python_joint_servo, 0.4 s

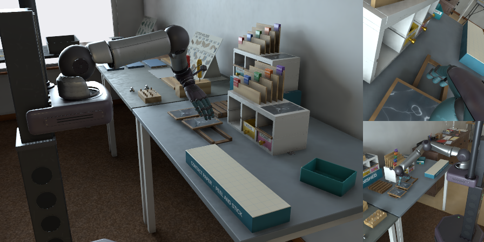R joints -5 83 57 70 84 -95 -19, 591 196 62, 19 -4 -98, 8 -100 6, 96, tips 15 -21 118, 21 115 119, 4 116 120, -13 116 116, -28 113 96. Torso joints 716. Base. Camera -43 -1217 630, 33 87 -36, 93 -36 -3
arm.servo_j([-0.084, 1.451, 0.990, 1.215, 1.472, -1.661, -0.324])
arm.gripper.move(0.096)
arm.move_thumb(0.015, -0.021, 0.118)
arm.move_index(0.021, 0.115, 0.119)
arm.move_middle(0.004, 0.116, 0.120)
arm.move_ring(-0.013, 0.116, 0.116)
arm.move_little(-0.028, 0.113, 0.096)
torso.move(0.716)
base.move(0.000, 0.000, 0.000)

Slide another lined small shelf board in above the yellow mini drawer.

arm.servo_j([-0.101, 1.522, 0.953, 1.189, 1.439, -1.609, -0.286])
arm.move_thumb(0.015, -0.022, 0.117)
arm.move_middle(0.004, 0.116, 0.119)
